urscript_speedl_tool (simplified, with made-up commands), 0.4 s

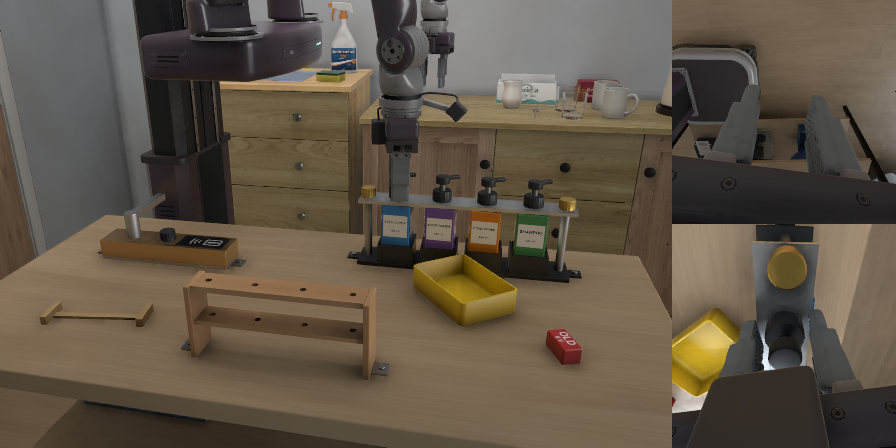R 98 322 946, -1 100 0, 2 0 100, 40. L 244 251 1583, 0 100 0, 90 0 -43, 39. Base. Camera 453, -1 38 93, 100 2 0

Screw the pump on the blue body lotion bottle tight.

right: speedl(in_tool([0.001, 0.000, -0.057, 0.00, 0.00, 0.00]), a=5)
right: rq_move(146)
left: speedl(in_tool([0.000, 0.000, 0.000, 0.00, 0.00, 0.00]), a=5)
left: rq_move(151)
set_base([0.000, 0.000, 0.000])
